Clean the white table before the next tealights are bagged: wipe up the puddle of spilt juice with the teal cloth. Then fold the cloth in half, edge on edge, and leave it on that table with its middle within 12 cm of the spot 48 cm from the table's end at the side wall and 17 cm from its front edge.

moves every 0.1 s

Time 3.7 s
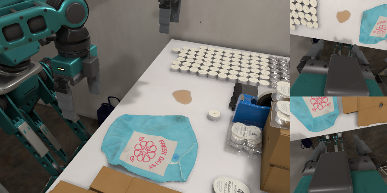C535 R467592369500600500463500407094e407545327 L522573447500600500462500407094e491530512

L500500500500500500493
R497500493500500499500 L500505494500499500500
R493500483499500498500 L501513485500498499480
R489500473498500497500 L502523474499496497500
R486499465498500496500 L503531466498495497481
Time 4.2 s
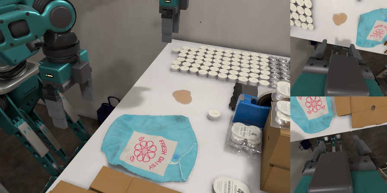C535 R464592361504600498463500407094e401545325 L523581438502600499467500406069e492532507

R486499467498500496500 L503535461499494497500
R489500475499500497500 L503536459499494496480
R494500485499500498500 L503536459499494495500
R498500494 L504536459498494496481e496515462
L504536459498494496500e493515460
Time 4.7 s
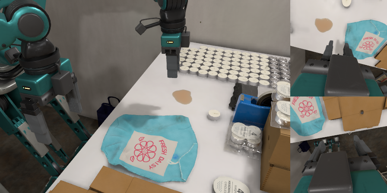C535 R460591351508600496463500407094e389545322 L525601416509600498478500403032e492541487

L504537460499494496492
L502538468499495496500
L501539480
L502535491
L501529497
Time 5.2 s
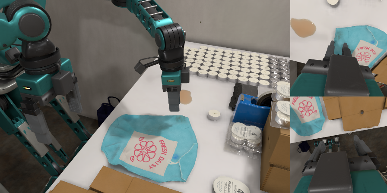C535 R460591351508600496463500407094e389545322 L526621404513599498483500401028e486553470

L500518500
hold
hold
hold
L501500500500499500500
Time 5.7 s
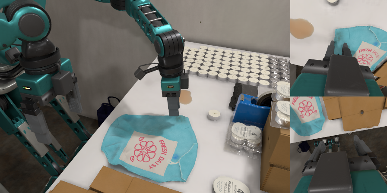C535 R460591351508600496463500407094e389545322 L526624404513599498483500401028e486555470

L500501500
L499506500
L500511500
L501514500
L500514501
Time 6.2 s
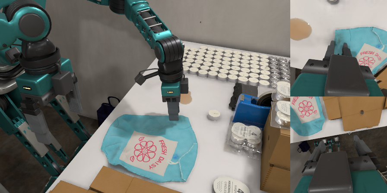C535 R460591351508600496463500407094e389545322 L526629404513599498484500401028e485558469

L500512501
L500511501
L500506500
hold
hold
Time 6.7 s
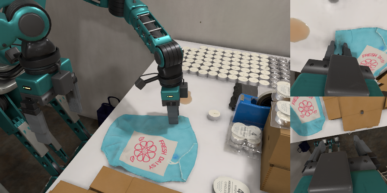C535 R460591351508600496463500407094e389545322 L526632404513599497484500401028e484560468

hold
hold
hold
L500503500
L500503500500500500490
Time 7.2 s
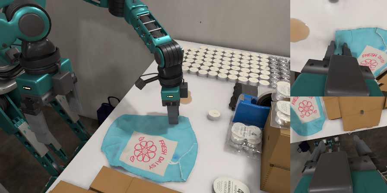C535 R460591351508600496463500407094e389545322 L526632404513599497484500401028e484560468

L499503500500500500490
L499504500501500500490
L500504501501500500490
L500503501501500500491
L500504502501500500492
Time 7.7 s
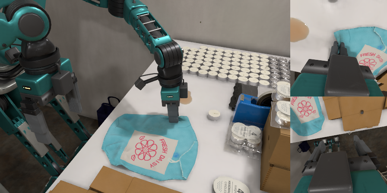C535 R460591351508600496462500407094e389545322 L526632404513599497484500401007e484560468

L500504502501500500495
hold
hold
hold
hold
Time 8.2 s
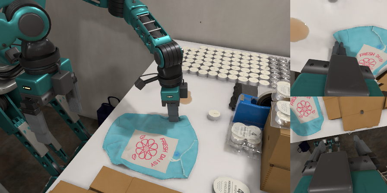C535 R460591351508600496463500407094e389545322 L526632404513599497484500401003e484560468

hold
hold
hold
hold
hold
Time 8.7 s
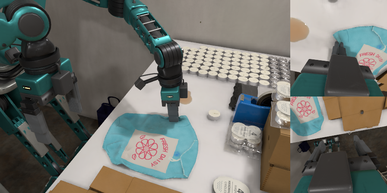C535 R460591351508600496463500407094e389545322 L526632404513599497484500401003e484560468

hold
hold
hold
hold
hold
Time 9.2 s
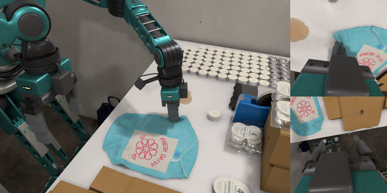C535 R460591351508600496463500407094e389545322 L526632404513599497484500401003e484560468

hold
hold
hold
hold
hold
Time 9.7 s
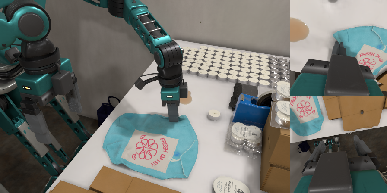C535 R460591351508600496463500407094e389545322 L526632404513599497484500401003e484560468

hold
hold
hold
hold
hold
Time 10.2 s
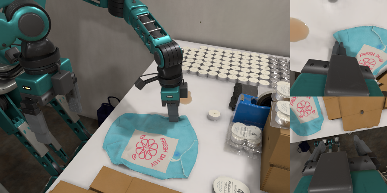C535 R460591351508600496463500407094e389545322 L526632404513599498484500401003e484560468

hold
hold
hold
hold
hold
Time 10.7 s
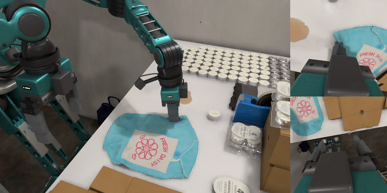C535 R460591351508600496463500407094e389545322 L526632404513599498484500401003e484560468

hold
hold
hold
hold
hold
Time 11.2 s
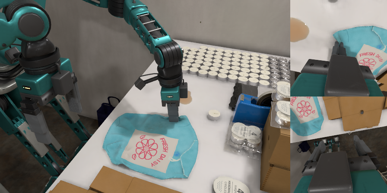C535 R460591351508600496463500407094e389545322 L526632404513599498484500401003e484560468

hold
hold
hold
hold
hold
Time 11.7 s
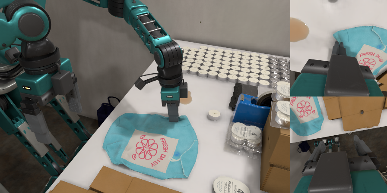C535 R460591351508600496463500407094e389545322 L526632404513599498484500401003e484560468

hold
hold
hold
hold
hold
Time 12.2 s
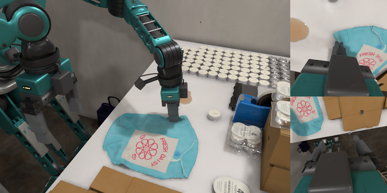C535 R460591351508600496463500407094e389545322 L526632404513599498484500401003e484560468

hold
L494501510500496500500e508494515
L488498520500491500500
L485498529501487500500
L486498533501487500500
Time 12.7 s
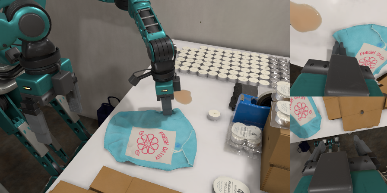C535 R460591351508600496463500407094e389545322 L520631413514599500498500400003e488557478

L493499532500491500500
L499500530500494500500
L503500525
L506500520500500501500e503495517
L508500516
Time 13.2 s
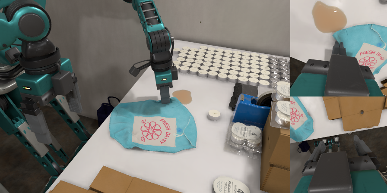C535 R460591351508600496462500407094e389545322 L521631427514599501505500400003e492555493

L508500516500502500500
L508500516500503500500
L509500515500503500500
L510500514500503500500
L511500514500504500500
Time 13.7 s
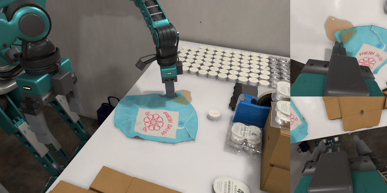C535 R460591351508600496463500407094e389545322 L526631436514599500500500400003e492554501

L511500513500504500500
L511500513501505500500
L512500513501505500500
L512500513500505500500
L513501513500506500500
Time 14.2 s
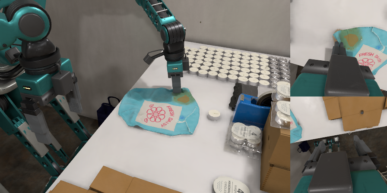C535 R460591351508600496463500407094e389545322 L532631442514599499491500400003e492555505

L513500513500506500500
L513500512500506500500
L513500512500506500500
L513500511500507500500e499497505
L514500511500507500500
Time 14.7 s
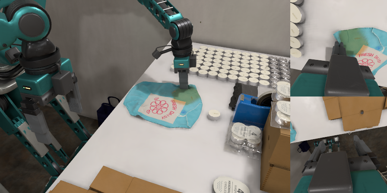C535 R460591351508600496463500407094e389545322 L540631450513599497477500403003e492555508

L514500511500506499500
L513500511500506500500
L514500511500507500500
L514500511500508500500
L514501511500509500500
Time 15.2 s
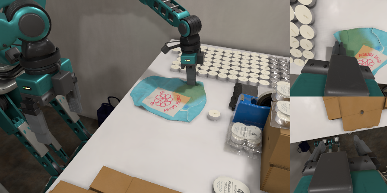C535 R460591351508600496463500407094e389545322 L548631456513599495464500407003e492555509

L513501510500509500500
L512501509500508499500
L511500508500507499500
L507500506500504500500
hold
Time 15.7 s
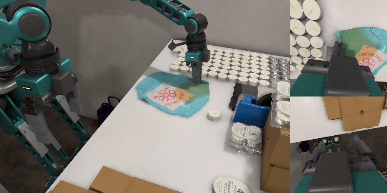C535 R460591351508600496463500407094e389545322 L553632460512599493453500412003e492557509

hold
hold
hold
hold
L500500500500500500519
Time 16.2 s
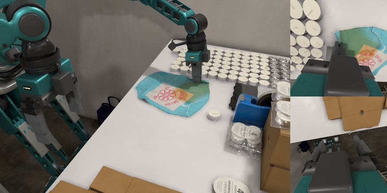C535 R460591351508600496463500407094e389545322 L553632460512599493453500412003e492557509

hold
hold
hold
hold
hold
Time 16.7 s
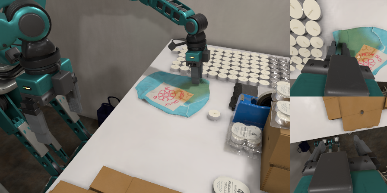C535 R460591351508600496463500407094e389545322 L553632460512599493453500412022e492557509

L500494500
L500484500
L497473496
L492466490500500499500e502480506
L484470481499501498500e502480505
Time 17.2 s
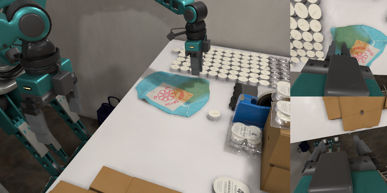C535 R460591351508600496463500407094e389546322 L550619457514599493453500412022e492551511

L475483470498500497500
L470493463498500497500
L468496460498500497500
L468496460498500497500
L468497461498500497500e502496483
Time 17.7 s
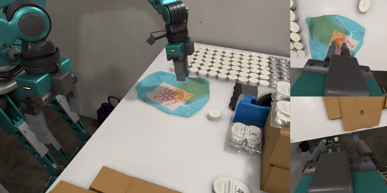C535 R460591351508600496463500407094e389545322 L534615436520597489453500412022e493548509

L468497460498500496500e501495481
L468497460498500496500e501497476
L472503465498500497500e500502477
L479515474499500498500e499507481
L487521484499501499500e499510486
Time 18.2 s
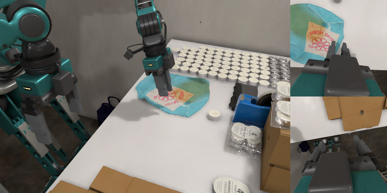C535 R460591351508600496463500407094e389546322 L519618418526596487453500412022e493548497

L494521493
L499516499
L500507500
hold
L500500500
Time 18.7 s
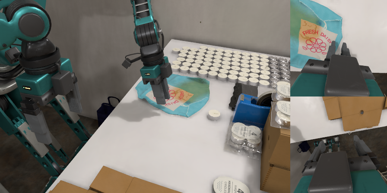C535 R460591351508600496462500407094e389546322 L518624417526596486452500412022e492551495

hold
L500503500500499500500
L501508501
L501513502500499500500
L501514502
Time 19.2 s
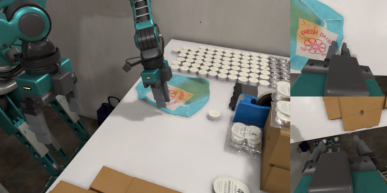C535 R460591351508600496463500407094e389546322 L519628418526596487454500411022e492553494

L501513501500499500500
L501512501
L501509501
hold
hold
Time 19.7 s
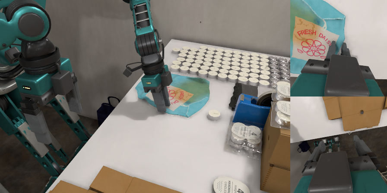C535 R460591351508600496463500407094e389546322 L519631418526596487454500411022e492556494

L500504500500500500478
hold
hold
hold
hold
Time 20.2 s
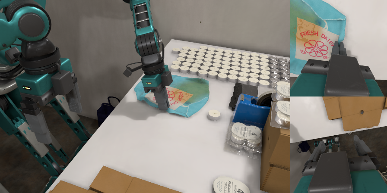C535 R460591351508600496463500407094e389546322 L519631418527596487455501411003e492556494

hold
hold
hold
hold
hold
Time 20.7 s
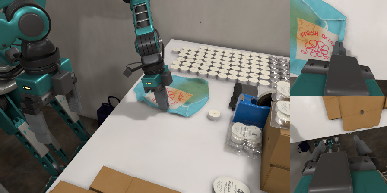C535 R460591351508600496463500407094e389546322 L519631418527596487454500411002e492556494

L498500493500497500500
L498498485499495500500
L498497481499494500500
L498498482500494500500e496499480
L498499481500494499500e495498479
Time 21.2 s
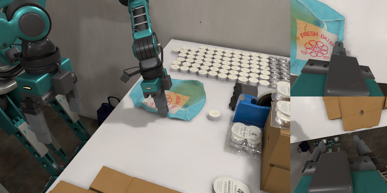C535 R460591351508600496463500407094e389545322 L518631410528595489463500407002e491556486

L498499481499494499500
L498499482499494499500
L498499482500495498500
L498500481500495498500
L498500481499495498500
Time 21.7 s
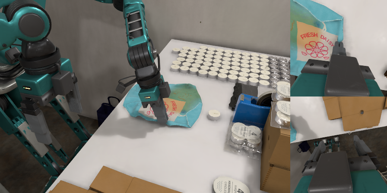C535 R460591351508600496463500407094e389545322 L517630400531595492473500404002e487557475

L498500482499496498500
L498500482499496499500
L498499482499496499500
L498499482500496498500
L498500482500497498500
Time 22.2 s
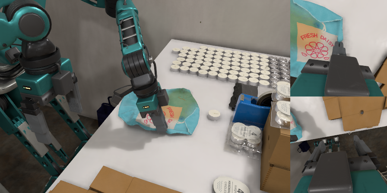C535 R460591351508600496462500407094e389545322 L516630389535594493480500402002e482559464

L498500482500497499500
L498500483499497499500
L498500485499497499500
L499500491
hold
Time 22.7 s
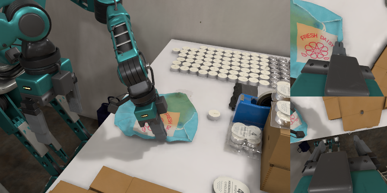C535 R460591351508600496463500407094e389545322 L515630382536593494485500401002e475560454

hold
hold
hold
hold
hold
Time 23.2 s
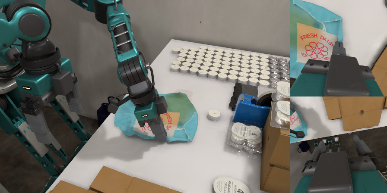C535 R460591351508600496463500407094e389545322 L515630383536593494485500401002e475560454

hold
hold
hold
hold
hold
